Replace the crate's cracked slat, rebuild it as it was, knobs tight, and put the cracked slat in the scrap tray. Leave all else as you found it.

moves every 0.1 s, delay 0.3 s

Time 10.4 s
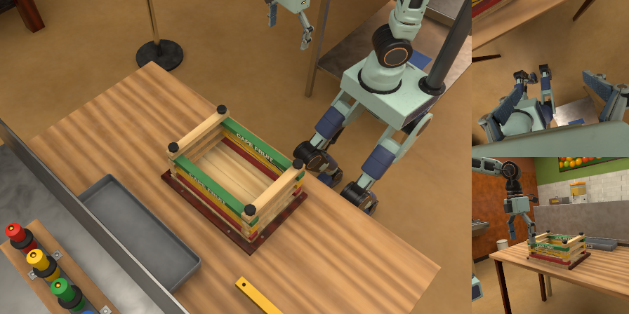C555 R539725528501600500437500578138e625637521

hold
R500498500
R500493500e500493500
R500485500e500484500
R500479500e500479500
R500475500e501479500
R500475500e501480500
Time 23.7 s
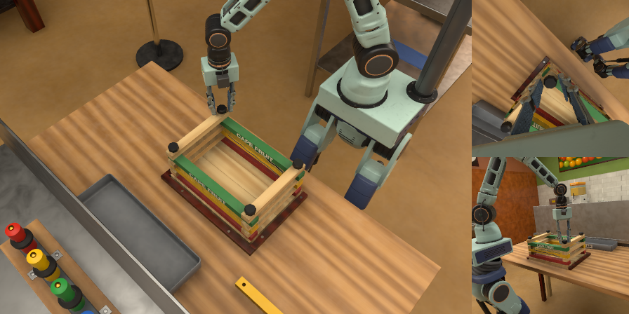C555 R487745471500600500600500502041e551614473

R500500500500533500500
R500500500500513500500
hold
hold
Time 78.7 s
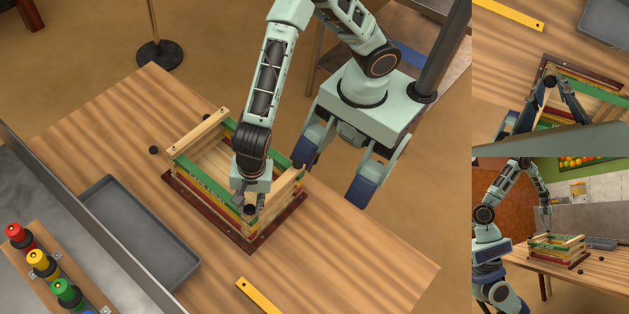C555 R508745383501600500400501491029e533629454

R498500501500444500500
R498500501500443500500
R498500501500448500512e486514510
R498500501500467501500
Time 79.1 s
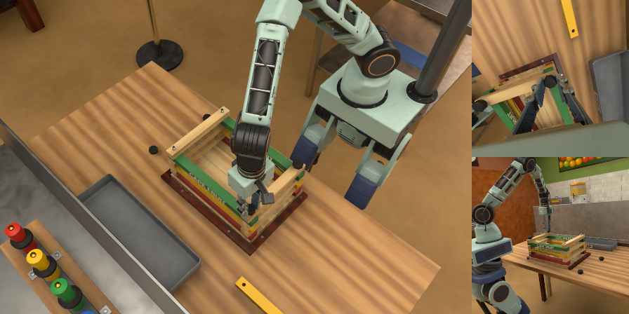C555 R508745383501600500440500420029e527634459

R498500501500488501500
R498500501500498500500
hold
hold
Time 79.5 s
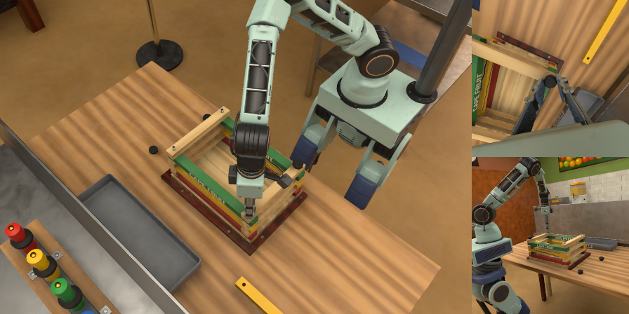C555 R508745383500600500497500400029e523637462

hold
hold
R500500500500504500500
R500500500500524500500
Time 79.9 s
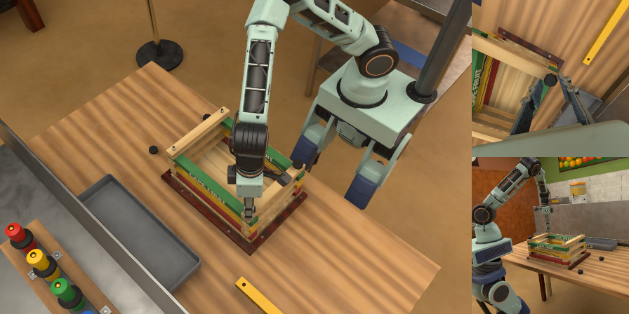C555 R507745384501600500497500400041e523638462

R501500500500545500500
R501500500500555500500e513488490
R500500500500557500500
R500500500500557500500
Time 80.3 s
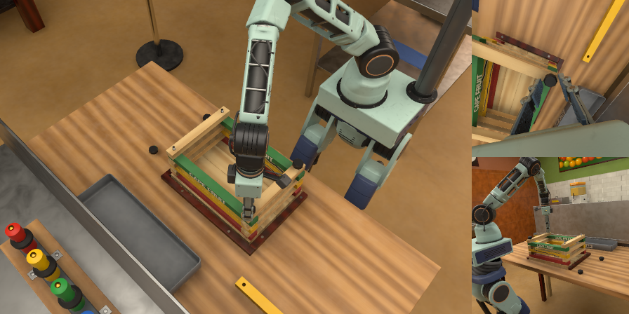C555 R507745384501600500473500404041e526635460

R501499499500556500500
R501500500500557500500
R500500500500557500500e513492490
R500500500500557500500
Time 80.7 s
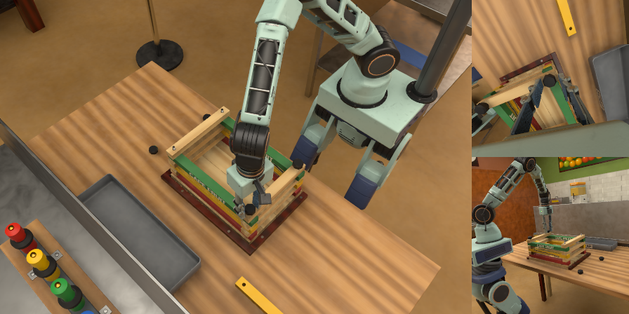C555 R507745384500600500410500457041e532629455

R500500500500557500500
R500500500500557500500
R500499500500557500500
R500499500500556500500
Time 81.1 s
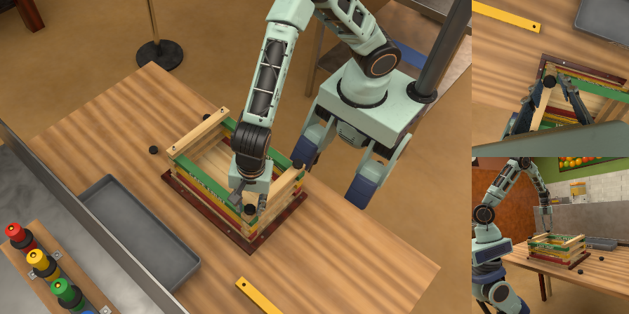C555 R507745384500600500408500540041e538626450

R500500500500557500500e511496491
R500500500500557500500
R500500500500557500500
R501500499500557500500
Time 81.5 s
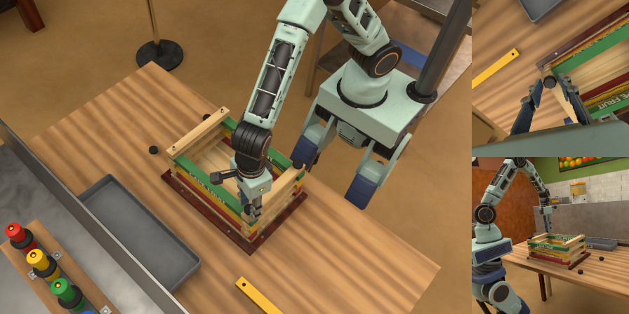C555 R507745384500600500470500595041e544624445

R501500500500557500500
R500500500500557500500
R500500500500557500500e510499492
R500500500500556500500
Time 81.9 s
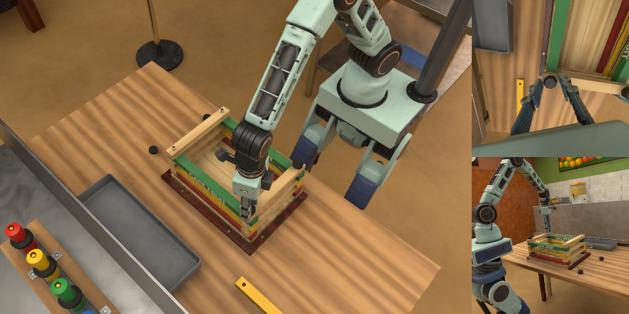C555 R507745384501600500553499585041e550622441

R500500500500552500460
R501500500500534500500
hold
hold
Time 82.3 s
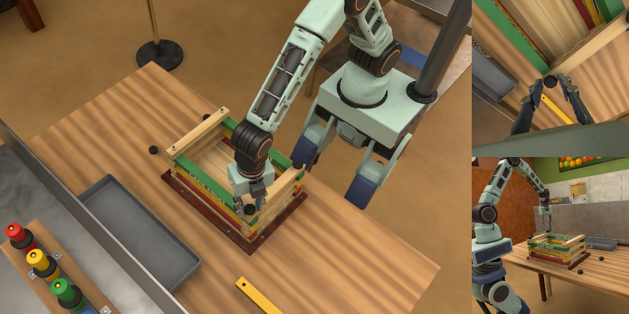C555 R507745384501600500599499517041e554622437

hold
R500500501500500500500
R500500501500496500500
R500500501500476500500
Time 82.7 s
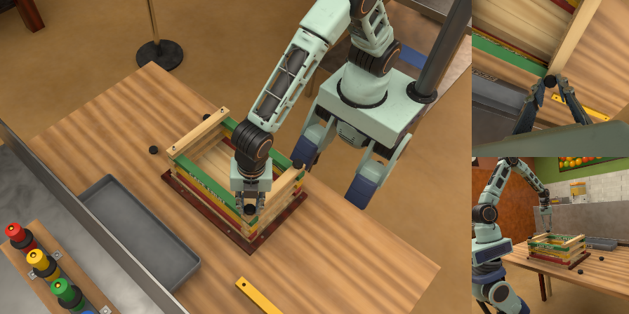C555 R507745384500600500600500497029e555622436

R500500501500455500500
R500500501500444500500e487501511
R500500501500443500500
R499500501500443501500
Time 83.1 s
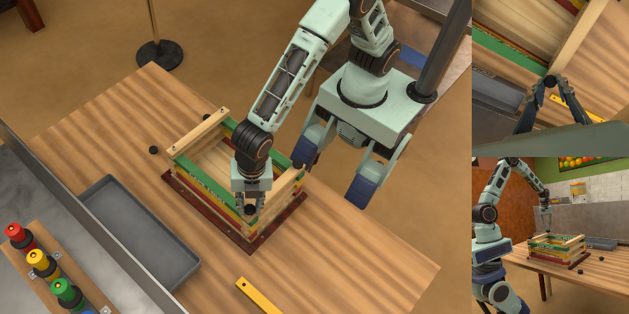C555 R507745384501600500598500521029e553622438

R499500501500442501500
R499500501500442500500e486503512
R499500501500442500500
R499500501500442500500
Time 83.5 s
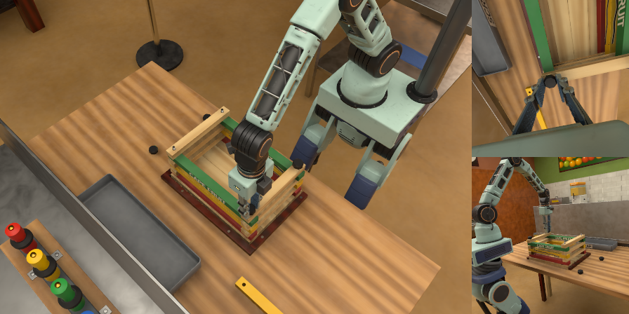C555 R507745383501600500549500587029e548623442

R499500501500443500500
R499500501500443500500e486505512
R499500501500443500500
R499500501500442500500
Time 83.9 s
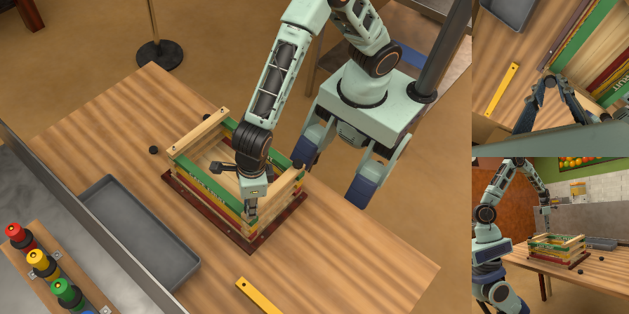C555 R507745384501600500465500594029e543624447

R499500501500442501500
R499500501500443501500e484508513
R499500501500443500500
R499500501500442500500
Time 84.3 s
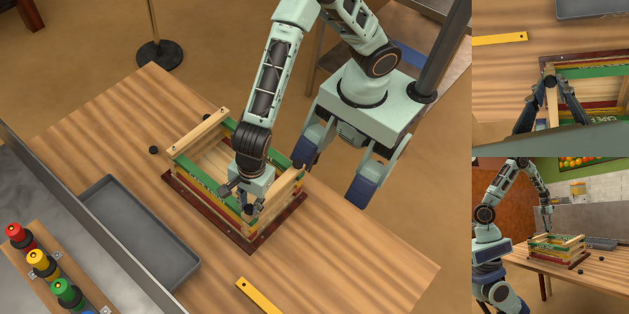C555 R508745383501600500406501535029e537627452

R499500501500442500500
R499500501500443500500
R499500501500442500500e484514513
R499500501500443500500
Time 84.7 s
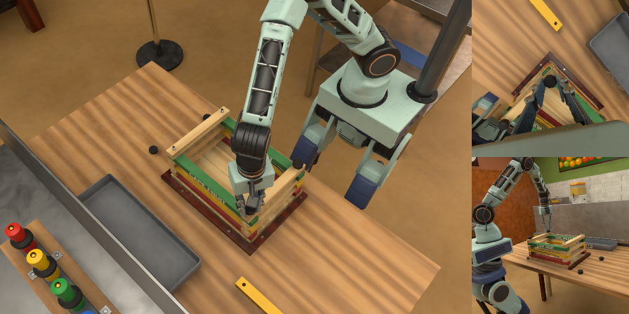C555 R508745383501600500412501453029e530631457

R499500501500448500500
R499500501500467500500
hold
hold
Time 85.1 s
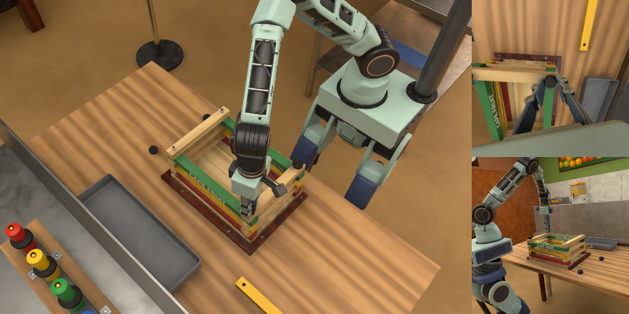C555 R508745383501600500478500403029e524637461

R499500502500500500500
hold
hold
R500500500500500500500
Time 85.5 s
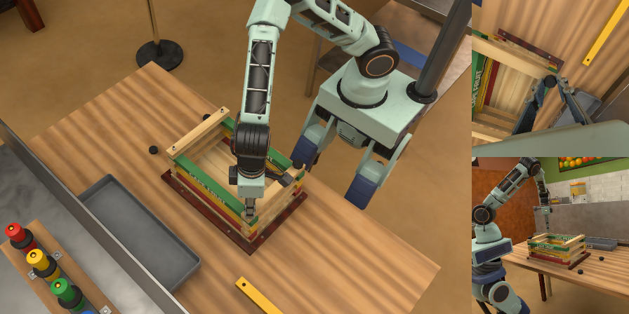C555 R508745383501600500497500400029e523637462

hold
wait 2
R500500501500501500512
hold
R500500501500500500500
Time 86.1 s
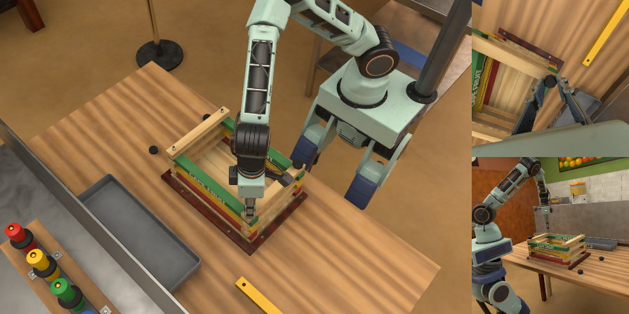C555 R508745383501600500498500400029e523637462

hold
R500500499500502500500
R500500500500520500500
R499500500500542500500
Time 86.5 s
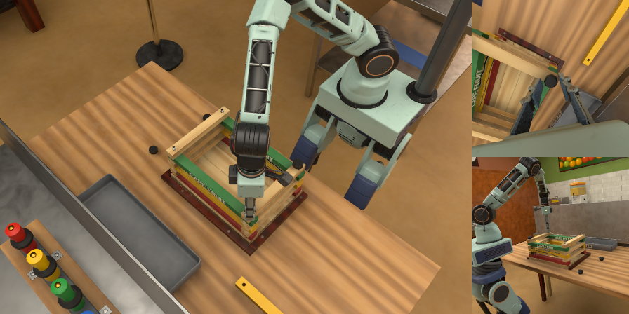C555 R507745384501600500498500400041e523637462

R500500500500554500500
R500500500500557500500e514488490
R500500500500558500500
R500500500500558500500
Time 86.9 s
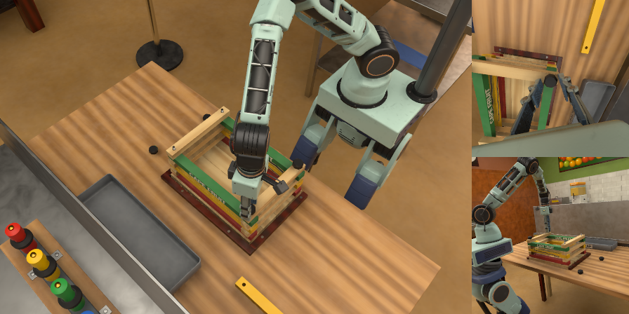C555 R507745384501600500448501414041e527633459

R500499500500557500500
R500499500500556500500
R500500500500558500500e513492490
R501500500500557500500
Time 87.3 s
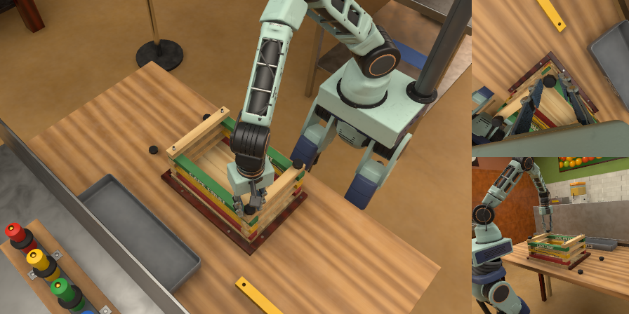C555 R507745384501600500402501483041e534629454

R500500500500557500500
R500500500500557500500
R500500500500557500500
R500500500500558500500e512496490
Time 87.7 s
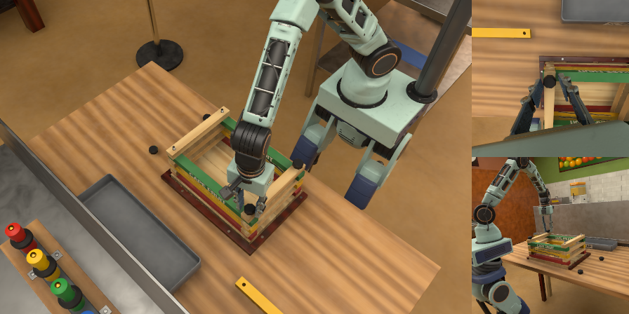C555 R507745384501600500423501564041e540625449

R501500500500557500500
R500500500500557500500
R500500499500557500500
R500500499500557500500
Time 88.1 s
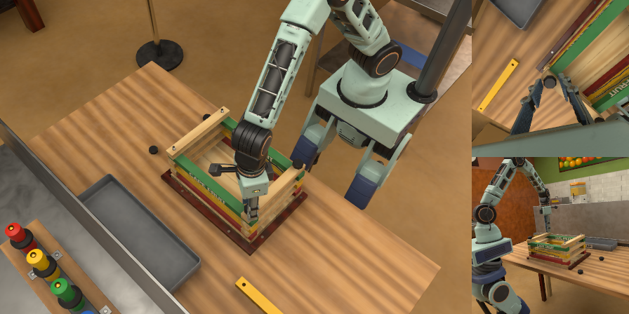C555 R507745384501600500497500600041e545623444

R501500500500557500500e510499491
R501500500500558500500
R500500500500558500500
R500500500500555500460
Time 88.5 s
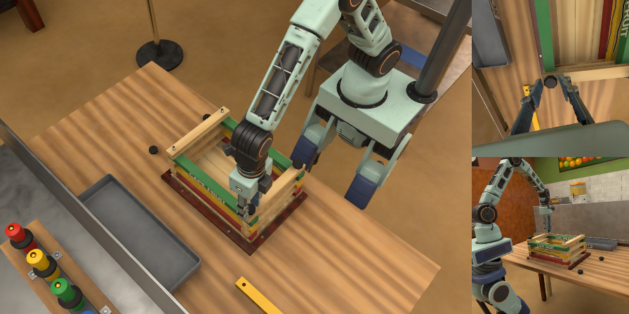C555 R507745384500600500573500568041e551622440

R500500500500537500500
R500500500500515500500
R500500500
hold
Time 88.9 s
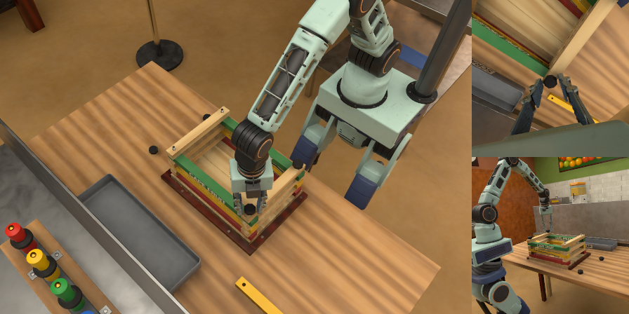C555 R507745384500600500600500500030e555622436

hold
R500500500500498500500
R500500500500481500500
R500500500500458500500
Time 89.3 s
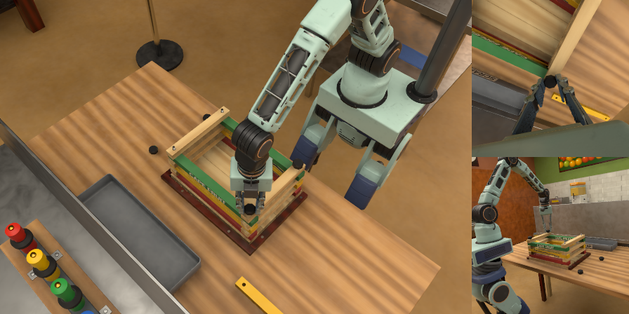C555 R507745384500600500600500497029e555622436

R500500500500445500500e487501511
R500500500500443500500
R500500500500443500500
R500500500500442500500
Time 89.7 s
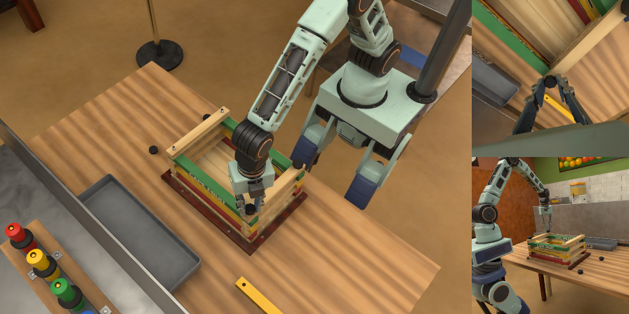C555 R507745384500600500589500546029e552622439

R500500501500442500500
R499500501500443500500e487503512
R499500501500443500500
R499500501500443501500
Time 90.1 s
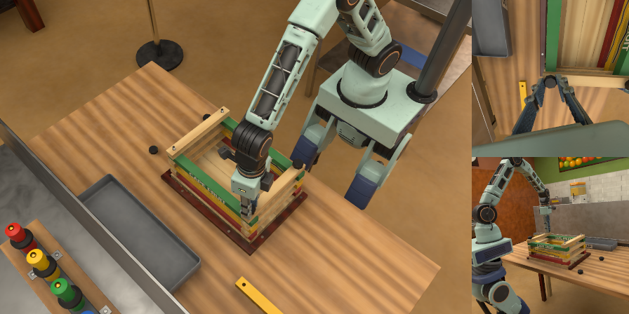C555 R507745384501600500523500597029e547623443

R499500501500442501500e487504512
R499500501500443500500
R499500501500442500500
R499500501500443500500
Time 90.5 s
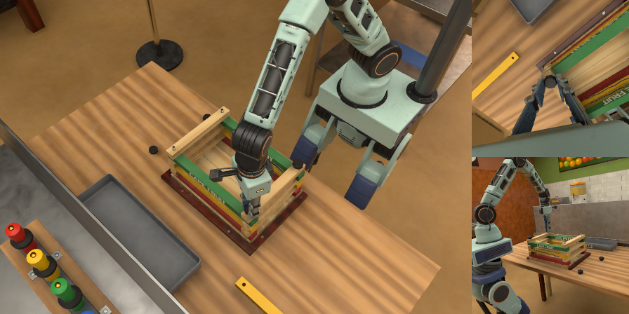C555 R507745383501600500442500581029e542625448

R499500501500442500500e485508512
R499500501500443500500
R499500501500444501500
R499500502500443501500e484510513
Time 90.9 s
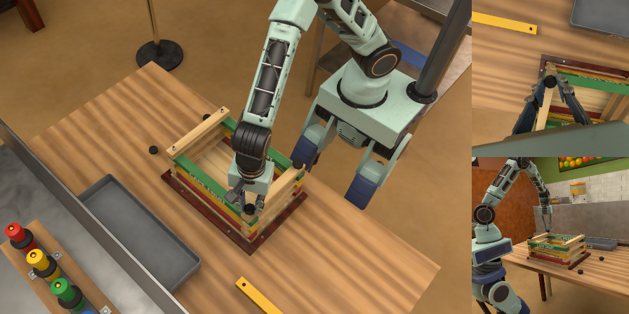C555 R507745383501600500400501508029e536628453

R499500502500443500500
R498500502500442500500
R498500502500442500500
R498500502500444500500
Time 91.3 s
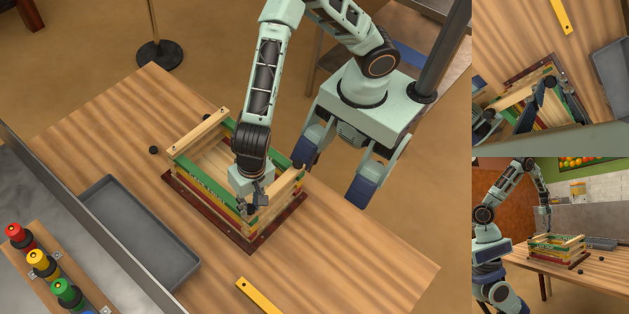C555 R508744383501600500428501431029e529632458

R498500502500463500500
R498500502500486500500
R498500502500497501500
hold
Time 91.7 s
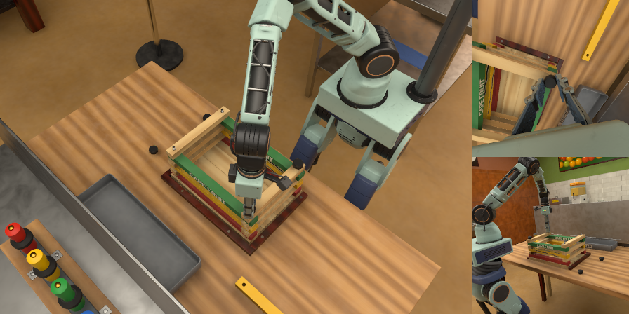C555 R508744383501600500494500400029e524637461

R500500500500500500500
hold
hold
hold
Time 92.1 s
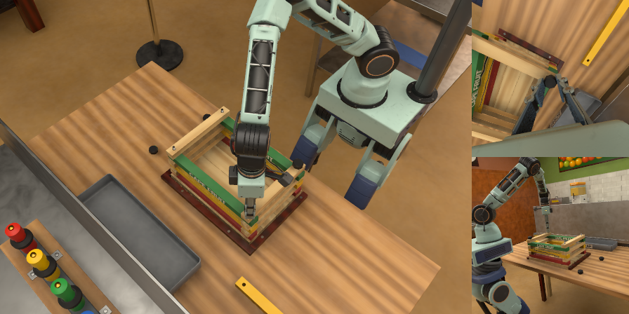C555 R508744383501600500498500400029e524637462

R499500501500501500512
hold
R500500500
hold
hold
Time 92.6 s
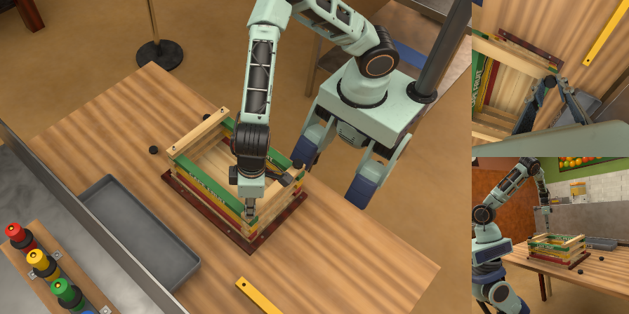C555 R507744384501600500497500400036e524637462

R500500500500515500500
R500500501500538500500
R500500501500553501500
R500500500500557501500
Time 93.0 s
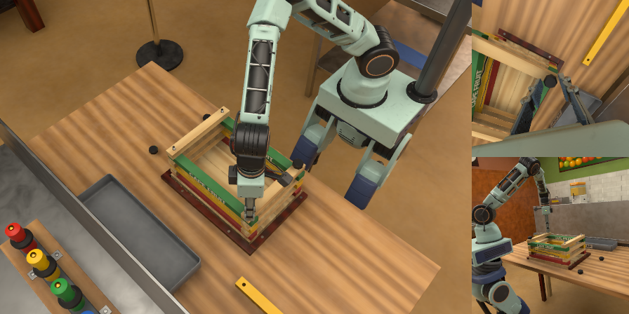C555 R507744383501600500495500400041e524636461

R500500500500557500500e513490490
R500500500500557500500
R500500500499557500500
R500499499499557500500
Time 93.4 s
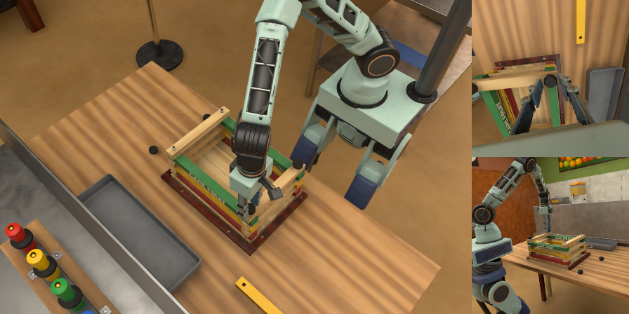C555 R507745384500600500427500432041e531630456

R500499500500557500500
R500500500500557500500
R500500500500557500500e511495491
R500500500500557500500
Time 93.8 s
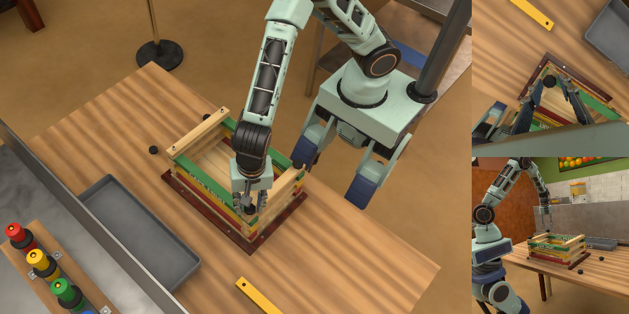C555 R507744384500600500401500511041e538626451

R500500500500557500500
R501500499500557500500
R501500500500558500500
R500500500500557500500
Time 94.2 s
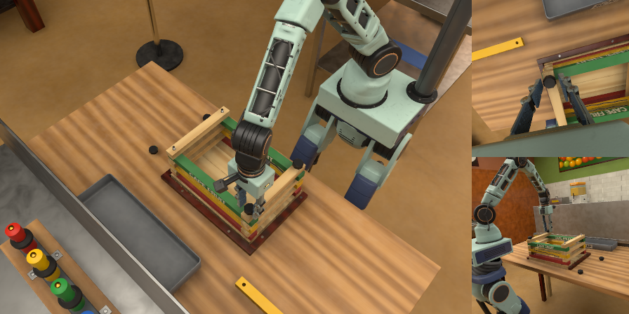C555 R507745384500600500443500582041e543624447

R500499500500557500500
R500499500500557500500e510498492
R500500500500557500500
R500501500500557500500
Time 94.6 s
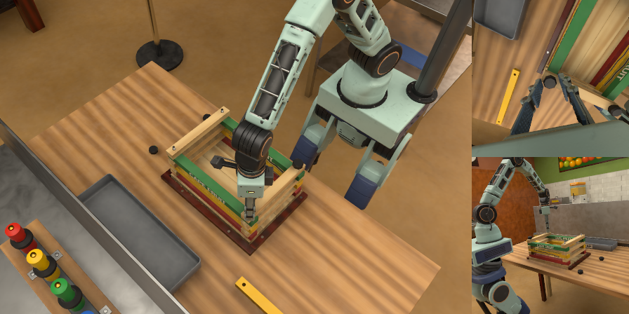C555 R507744384500600500525499597041e549623442

R500500499500557500500
R500500500500557500460
R500500500500543500500
R501500500500519500500
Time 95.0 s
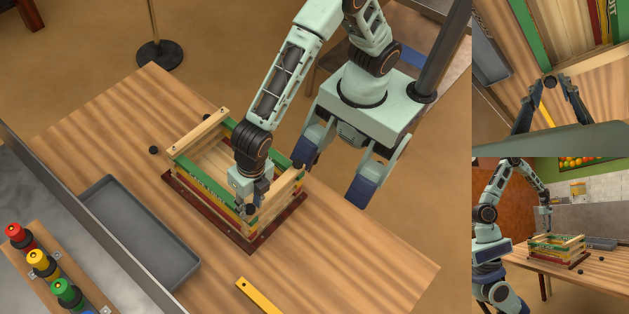C555 R507744384501600500589499545041e553622437

hold
R500500500500500500500
hold
hold
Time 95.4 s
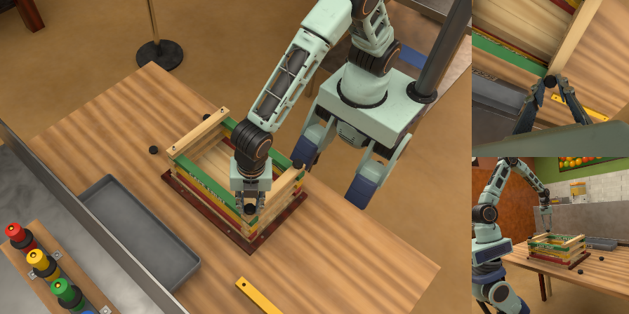C555 R507744384501600500600499497029e556622435

R500500500500485501500
R500500500500462501500e491500509
R500499500500448500500
R500499501500444500500
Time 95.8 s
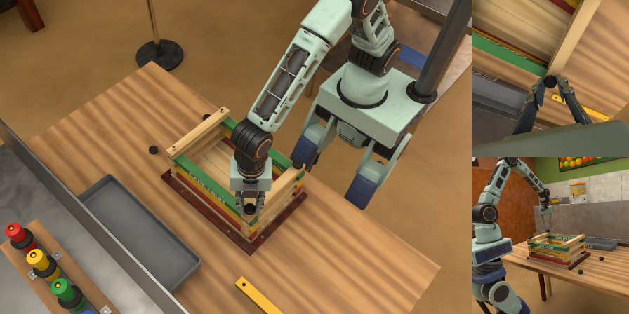C555 R507744384501600500600499499029e555622436

R500499501500444501500
R500499501500443500500
R499499501500442500500
R499499501500443500500e487502512
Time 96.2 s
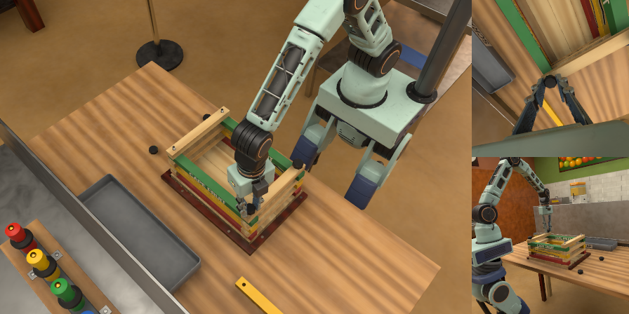C555 R507744384501600500573499568029e550622440

R499499501500444500500
R499498501500444500500
R499498501500443500500
R499498501500443500500
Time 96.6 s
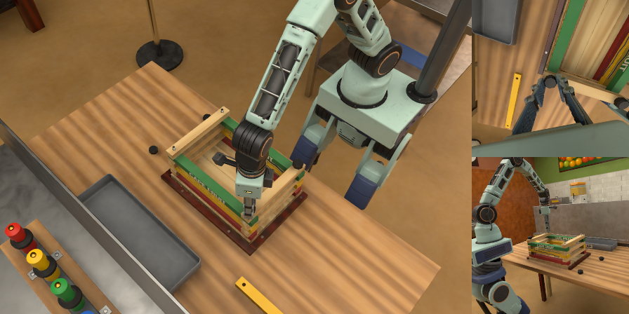C555 R507744383500600500496500600029e545623445

R499498501500443500500e485505513
R499498501500442500500
R499498501500443500500
R499498501500443500500
